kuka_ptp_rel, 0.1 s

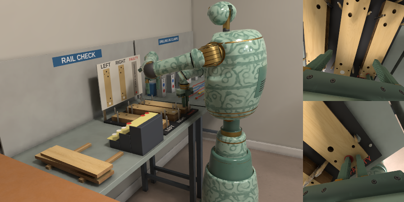R joints 58 22 -85 110 95 -116 151, 333 -52 54, -1 -3 -100, -45 -89 3, 16. L joints 79 21 -77 85 115 -118 102, 500 85 182, 0 0 -100, 1 -100 0, 110. Torso joints 408. Base. Camera -456 1500 623, 54 -79 -29, -83 -55 -6

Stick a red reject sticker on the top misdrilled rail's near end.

R: PTP_REL {A1 0.35, A2 1.00, A3 1.09, A4 2.44, A5 0.32, A6 -0.11, A7 -0.06}
R: GRIP(16.5)
L: PTP_REL {A1 0.13, A2 0.07, A3 -0.04, A4 0.25, A5 0.14, A6 -0.07, A7 0.23}
L: GRIP(110.0)
